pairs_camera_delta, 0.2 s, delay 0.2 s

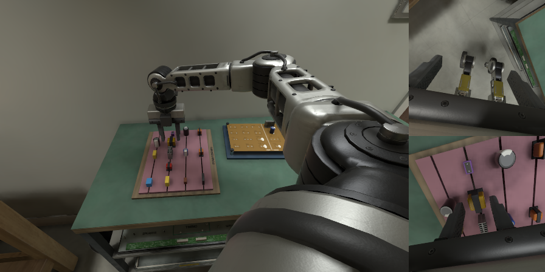R -119 3 628, 0 77 64, 100 -4 5, 42. L -339 163 201, 0 77 64, 64 -49 59, 110. Base. Head -50 40. Camera 1276, 0 -77 -64

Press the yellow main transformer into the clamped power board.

R: position x=+1 y=+13 z=+11 rotation rx=+0.0 ry=+0.0 rz=+0.1 | L: position x=+0 y=+0 z=+0 | base forward=+0 left=+0 turn_left=+0.0
